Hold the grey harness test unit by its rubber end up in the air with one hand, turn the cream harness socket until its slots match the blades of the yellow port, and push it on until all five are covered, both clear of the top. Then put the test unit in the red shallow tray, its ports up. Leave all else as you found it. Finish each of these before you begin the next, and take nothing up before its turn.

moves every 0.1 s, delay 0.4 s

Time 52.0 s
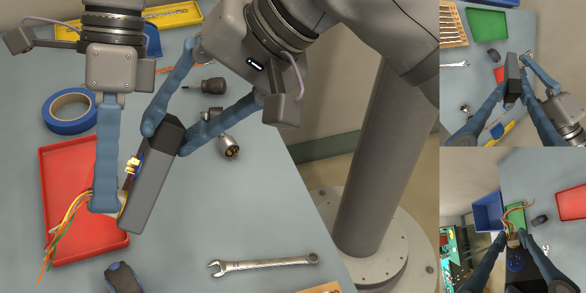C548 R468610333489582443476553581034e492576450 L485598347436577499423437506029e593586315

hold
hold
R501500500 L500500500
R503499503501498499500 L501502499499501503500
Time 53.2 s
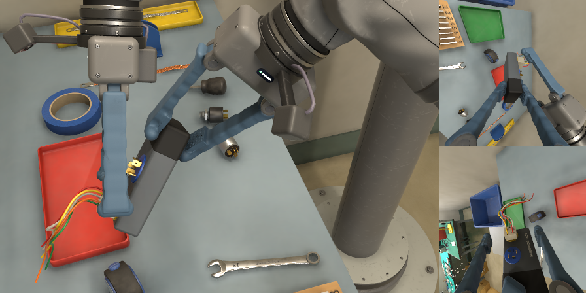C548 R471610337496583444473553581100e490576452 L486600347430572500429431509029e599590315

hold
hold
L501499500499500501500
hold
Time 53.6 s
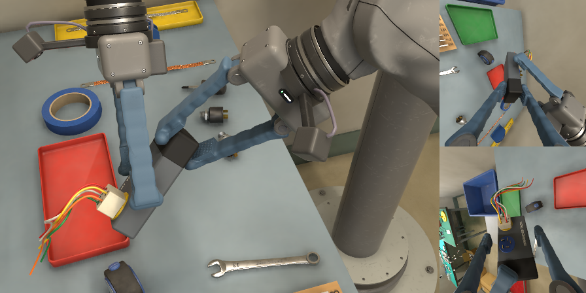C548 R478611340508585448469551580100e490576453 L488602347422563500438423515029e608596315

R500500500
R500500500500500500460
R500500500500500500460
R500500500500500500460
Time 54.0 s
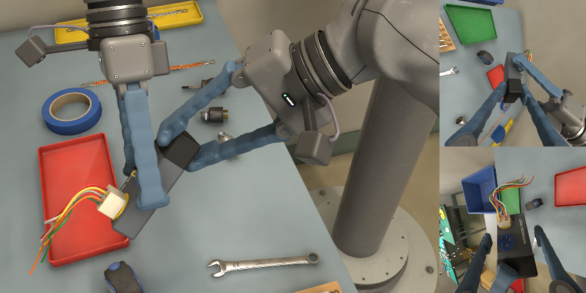C548 R479612340509585449469551580100e490576453 L488602347421562500439422515029e609596315

hold
R500500500500500500460
R500500500500500500480
hold
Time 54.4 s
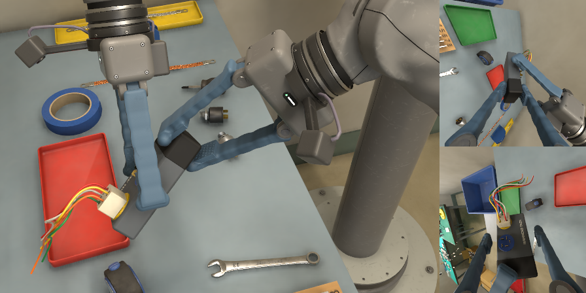C548 R479612340509585449469551580099e490576453 L488602347421561500439422515029e609597315

hold
L500500500500500500526
hold
hold
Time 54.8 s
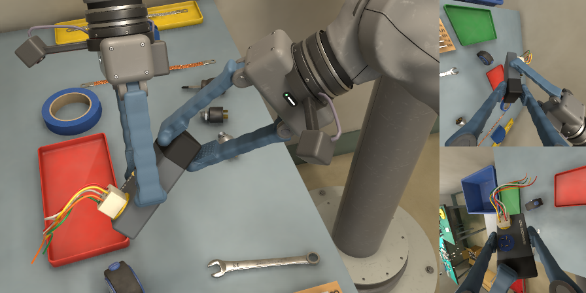C548 R479612340510585449469551580069e490576453 L488602347421561500439422515029e609596315

hold
hold
hold
hold
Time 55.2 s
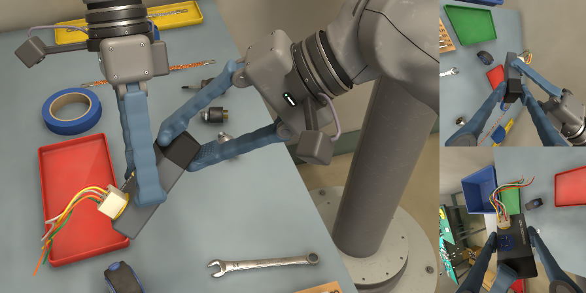C548 R479612340510585449469551580069e490576453 L488602347421561500439422515032e609596315

R496502501 L504497500
R490507503 L511492500
R482513509500497502500 L516488500
R475518515498494505500 L517487499
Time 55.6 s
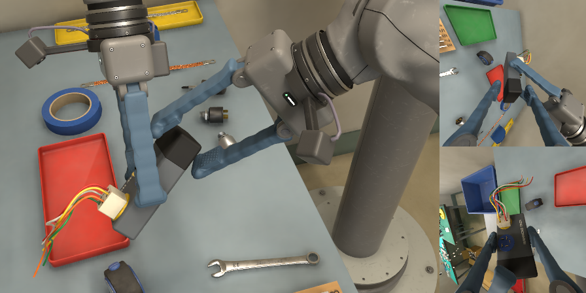C548 R479612340509585449469551580069e490576453 L488602347421561500439422515056e609596315

R473519520497489509500 L516489499
R474519522496486511500 L515491499
R476517523496484513500 L514495498
R476517523495484514500 L513499496
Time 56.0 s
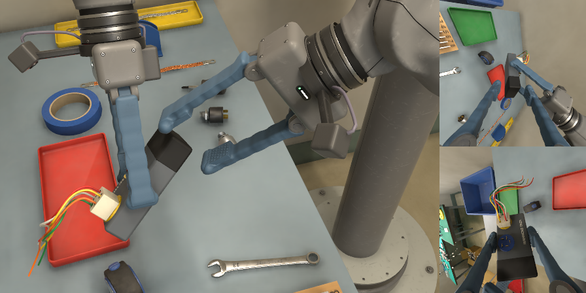C548 R475615341509586449467551579069e490577453 L492600347421561500440422515056e611595314

R477517523495484514500 L511503496
R477517523495483513500 L511505495
R478517523495483513500 L509504495
R478518523495483514500 L508502496
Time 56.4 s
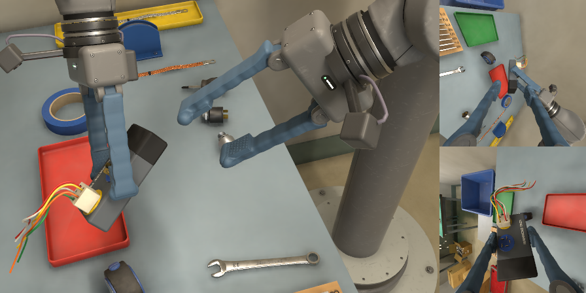C548 R466621349506584446448549570069e486581461 L497597346421561500440422515056e616592313

R479518523495483514500
R479518523495483514500e497517526
R479519523495484514500
R480520522495484514500
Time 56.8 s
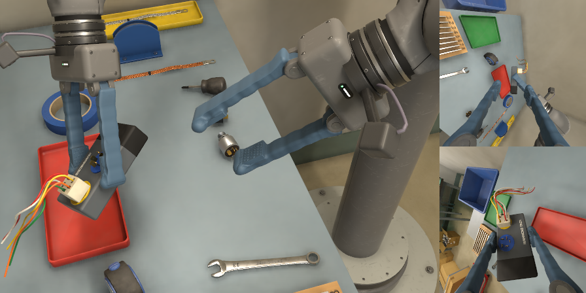C548 R458627357504581442428542555069e482586471 L500598345421561500440422515056e621592313

R481521522495484514500
R482521521495483513500
R482524521495483514500
R483525519495483514500
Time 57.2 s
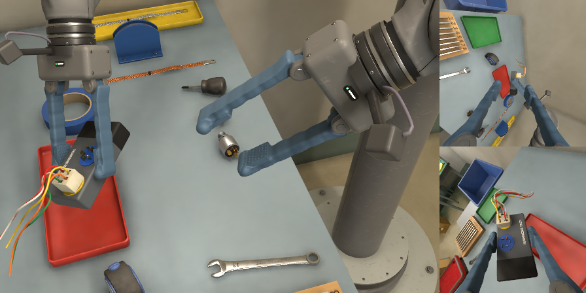C548 R450634364503578438412532536069e480592480 L501598344421561500439422515056e623591313

R486528516495484514500
R488530513495484514500
R492528509496486512500
R496524505496488510500
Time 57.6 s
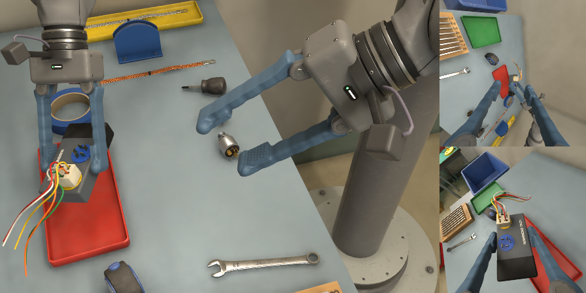C548 R444642371503575434403518516069e480596488 L501598344421561500439422515056e623591313

R499515502498492506500
R500508501
hold
R500500500500500501500
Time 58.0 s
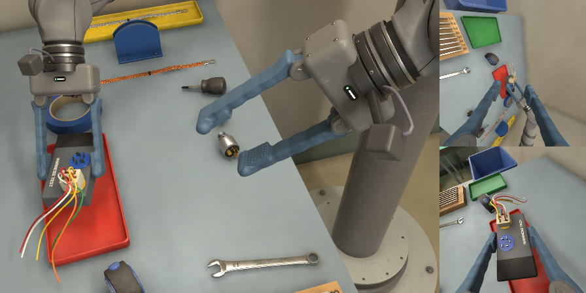C548 R440652376504572430400503497069e482601492 L501598344421561500439422515056e623591313

hold
hold
hold
hold
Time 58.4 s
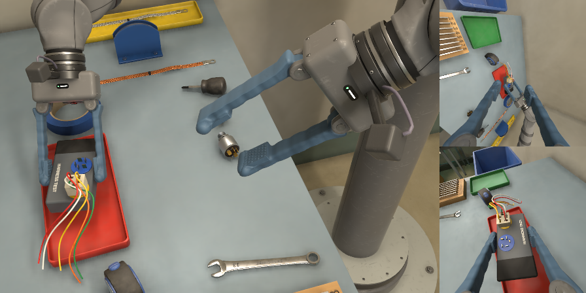C548 R440655376505571430400499492069e483603491 L501598344421561500439422515056e623591313

hold
hold
hold
hold
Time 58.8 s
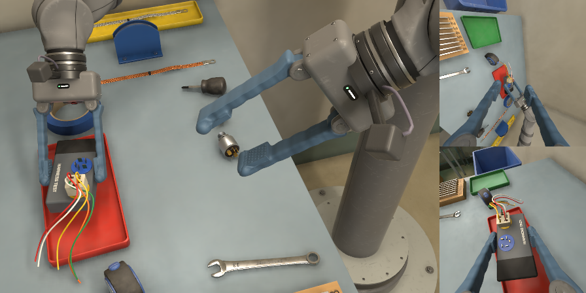C548 R440655376505571429400498492069e483603492 L501598344421561500439422515056e623591313

hold
hold
R500500500
R500503500
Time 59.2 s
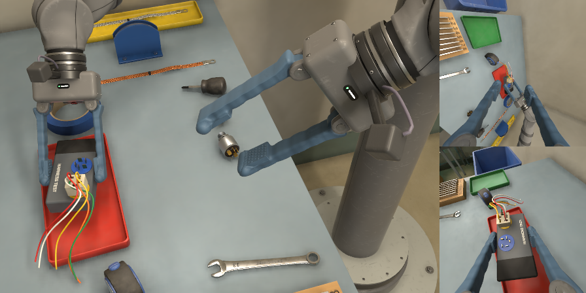C548 R440655376505571429400498492069e483603492 L501598344421561500439422515056e623591313

R500510500
R500518501499500499500
R500523501
R500524500
R501520499
R500515500
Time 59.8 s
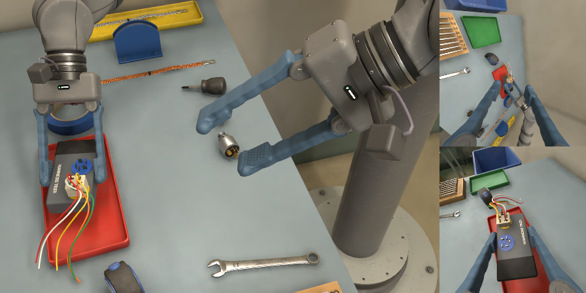C548 R440656376505571429400498492069e483604491 L501598344421561500439422515056e623591313

R500509500
R500505500
hold
R501502500
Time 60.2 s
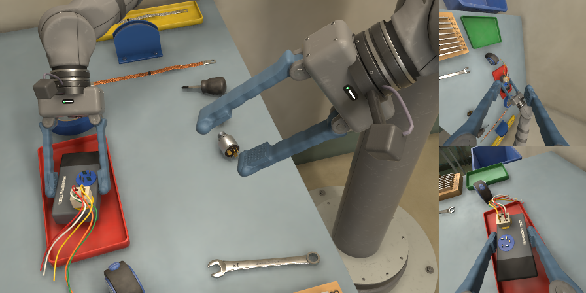C548 R440664376505570429400499491069e485607489 L501598344421561500439422515056e623591313

hold
hold
R500502501500500500512
hold
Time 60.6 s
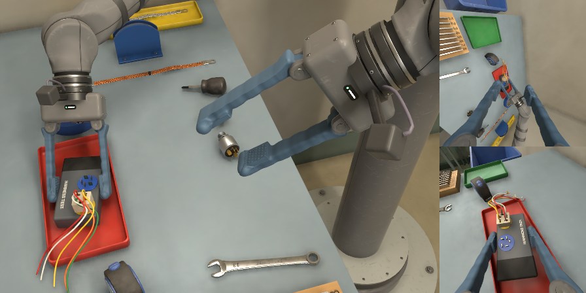C548 R440666376505570429400499492069e486608489 L501598344421561500439422515056e623591313

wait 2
R500500500
hold
R500498500
R500494502
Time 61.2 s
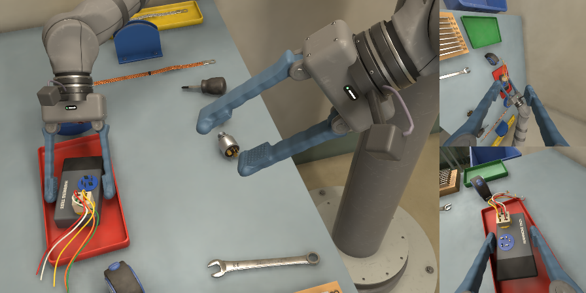C548 R440666376505570429400498492081e486608489 L501598344421561500439422515056e623591313

R500488505
R501481510
R504474515
R509467521
R514462527
R519461532500499499500e495492546
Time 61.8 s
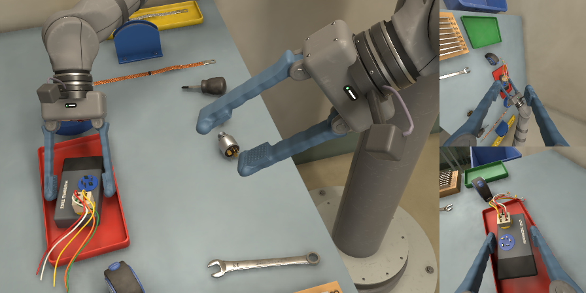C548 R440665376505570429400498492081e485608490 L501598344421561500439422515056e623591313

R523462534
R525463535
R523465533
R519471528
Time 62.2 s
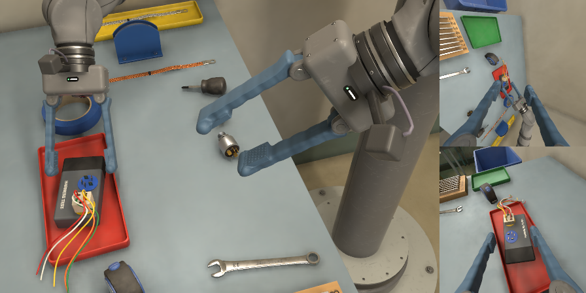C548 R442654383504570429400498492081e483605501 L501598344421561500439422515056e623591313

R513479520
R499500500500500500500
R501499500
hold
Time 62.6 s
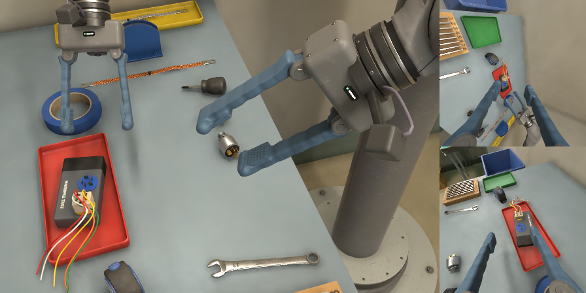C548 R450641395504570429400498492081e482602517 L501598344421561500440422515056e623591313

hold
hold
hold
Re503506498
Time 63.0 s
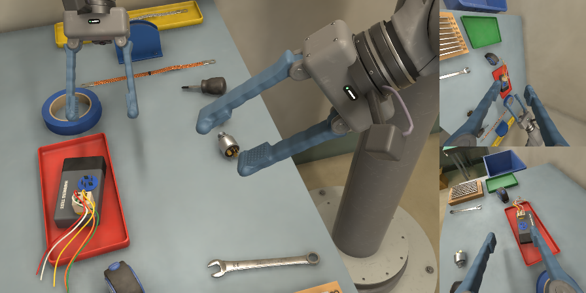C548 R452639396504570429400498492081e482601519 L501598344421561500439422515056e623591313

Re506514495
Re510521492
Re512524490
R500500500e510521491 L500500500
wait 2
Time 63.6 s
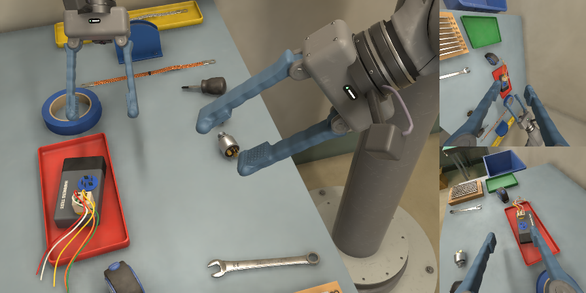C548 R452639397504570429400498492081e482603519 L501598345421561500439422516056e622591313

hold
hold
hold
hold
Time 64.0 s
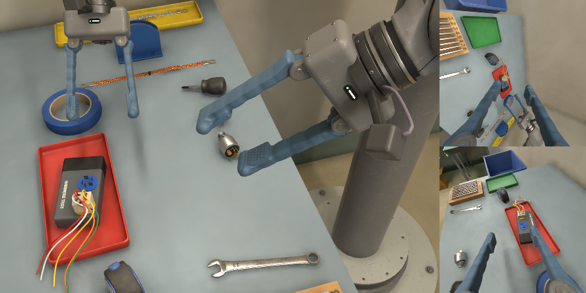C548 R452639397505570429400498492081e486609516 L501598344421561500439422515056e622591313

hold
hold
hold
hold
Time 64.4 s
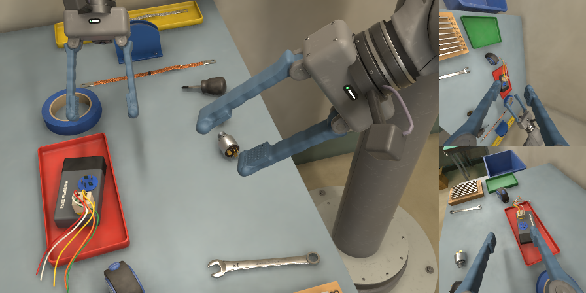C548 R452639396505570429400498492081e486610516 L501598344421561500439422515056e622591312

hold
hold
hold
hold
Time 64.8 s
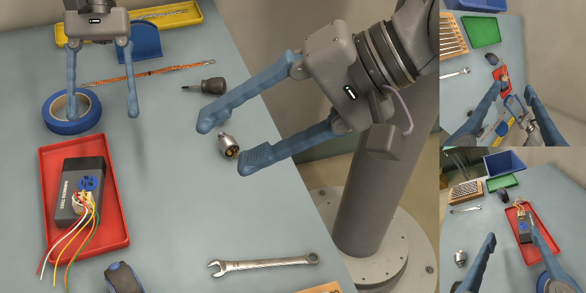C548 R452639396505570429400498492081e486610516 L501598344421561500439422515056e622591312

done
